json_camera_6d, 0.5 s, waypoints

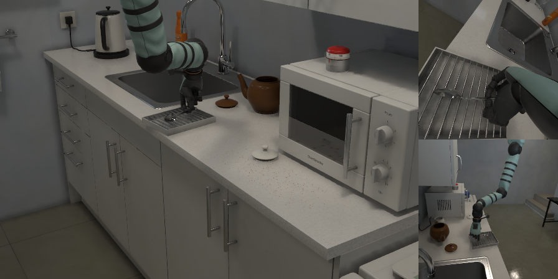R -68 -89 1953, 12 99 6, -25 -3 97, 0, tips 15 39 108, 21 53 109, 5 45 62, -12 43 56, -28 40 51. Base. Camera 686, -2 -92 -38
{"arm": {"position": [-0.068, -0.089, 1.953], "rotation": [-0.961, 0.134, -0.243, -0.249, -0.029, 0.968], "gripper": 0.000, "thumb": [0.015, 0.039, 0.108], "index": [0.021, 0.053, 0.109], "middle": [0.005, 0.045, 0.062], "ring": [-0.012, 0.043, 0.056], "little": [-0.028, 0.040, 0.051]}, "base": [0.000, 0.000, 0.000]}

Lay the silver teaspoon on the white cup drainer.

{"arm": {"position": [-0.068, -0.088, 1.954], "rotation": [-0.961, 0.134, -0.243, -0.249, -0.029, 0.968], "gripper": 0.012, "thumb": [0.016, 0.026, 0.109], "index": [0.023, 0.066, 0.109], "middle": [0.005, 0.043, 0.072], "ring": [-0.012, 0.041, 0.063], "little": [-0.027, 0.038, 0.057]}, "base": [0.000, 0.000, 0.000]}
